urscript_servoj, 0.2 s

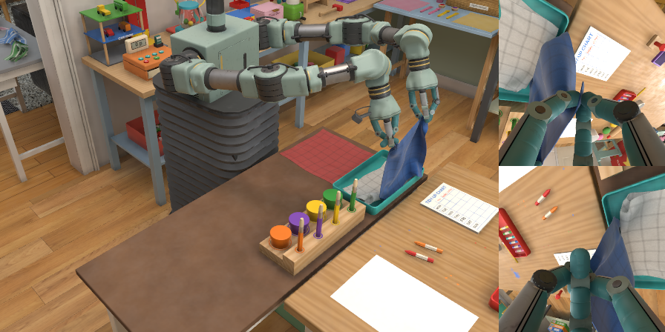R joints 99 -1 -84 42 -138 103 67, 707 -29 234, 40 -4 -92, -50 83 -26, 16, tips 0 5 139, -16 0 132, 23 -15 127. L joints 99 20 -84 49 -121 94 54, 728 162 248, 39 -15 -91, 59 80 12, 0, tips 0 7 148, 8 -5 149, -6 -1 148. Torso joints 260. Base. Camera 1139 -1188 1009, -52 62 -59, 77 63 -1
servoj([1.7319, -0.0212, -1.4712, 0.7390, -2.4140, 1.8038, 1.1698]) # right
rq_move(226) # right
set_thumb([0.000, 0.005, 0.139]) # right
set_index([-0.016, 0.000, 0.132]) # right
set_middle([0.023, -0.015, 0.127]) # right
servoj([1.7346, 0.3491, -1.4597, 0.8553, -2.1110, 1.6380, 0.9395]) # left
rq_move(255) # left
set_thumb([0.000, 0.007, 0.148]) # left
set_index([0.008, -0.005, 0.149]) # left
set_middle([-0.006, -0.001, 0.148]) # left
set_torso([0.260])
set_base([0.000, 0.000, 0.0000])

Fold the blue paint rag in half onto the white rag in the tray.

servoj([1.7125, 0.0051, -1.4749, 0.8075, -2.4084, 1.8261, 1.2015]) # right
rq_move(225) # right
set_thumb([0.000, 0.010, 0.136]) # right
set_index([-0.012, -0.007, 0.132]) # right
set_middle([0.021, -0.012, 0.130]) # right
servoj([1.7183, 0.3769, -1.4707, 0.9207, -2.1135, 1.6555, 0.9700]) # left
rq_move(231) # left
set_thumb([0.000, -0.009, 0.139]) # left
set_index([-0.016, 0.008, 0.134]) # left
set_middle([0.015, 0.009, 0.134]) # left
